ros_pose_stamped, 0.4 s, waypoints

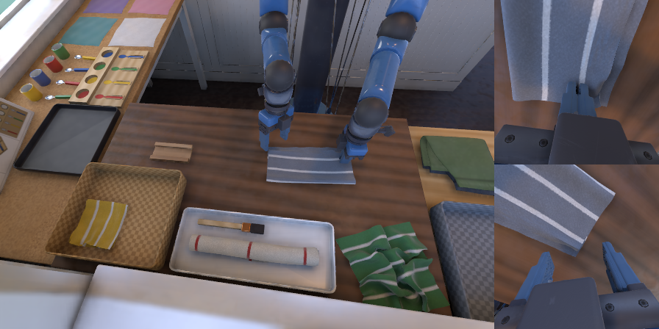R 541 -167 896, 20 -1 -98, 68 -72 14, 70. L 551 65 837, 0 0 -100, -100 -6 0, 4. Base. Camera 987 -154 1540, -47 -12 -87, -13 99 -6
right_pose: {position: {x: 0.5407, y: -0.1672, z: 0.8964}, orientation: {x: 0.923, y: 0.372, z: 0.092, w: 0.040}}
right_gripper: {position: 0.0705}
left_pose: {position: {x: 0.5511, y: 0.0652, z: 0.8371}, orientation: {x: 0.727, y: -0.687, z: 0.001, w: 0.001}}
left_gripper: {position: 0.0044}
base: {forward: 0.0000, left: 0.0000, turn_left: 0.000}

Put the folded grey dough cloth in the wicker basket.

right_pose: {position: {x: 0.5602, y: -0.1545, z: 0.8968}, orientation: {x: 0.987, y: 0.155, z: 0.035, w: 0.012}}
left_pose: {position: {x: 0.5486, y: 0.0658, z: 0.8367}, orientation: {x: 0.727, y: -0.687, z: 0.001, w: 0.001}}
left_gripper: {position: 0.0072}
base: {forward: -0.0001, left: 0.0000, turn_left: 0.000}
